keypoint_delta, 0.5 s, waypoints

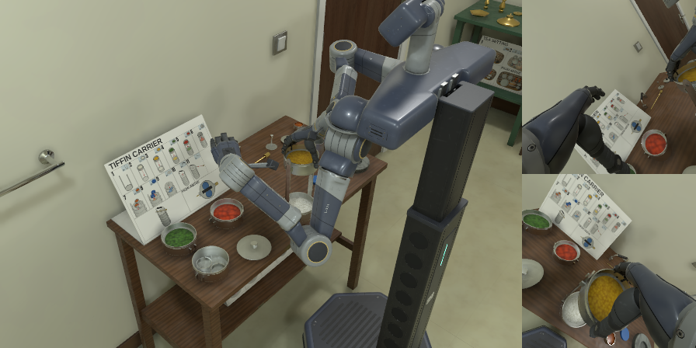R 132 1002 1361, 0 100 0, -80 0 61, 96, tips 16 -13 122, 21 112 120, 4 112 124, -13 108 121, -28 103 103. L -88 896 1186, -11 87 49, 19 50 -85, 96, tips 15 27 114, 21 -121 115, 4 -122 115, -12 -122 112, -28 -118 92. Base. Camera 1255, 0 62 79, 100 0 0

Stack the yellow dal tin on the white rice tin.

R500611500497500502504500497t494515502i500489504m500483502r502488503l500502499 L500500500t500500500i500500500m500500501r500500499l500500500 B500500500
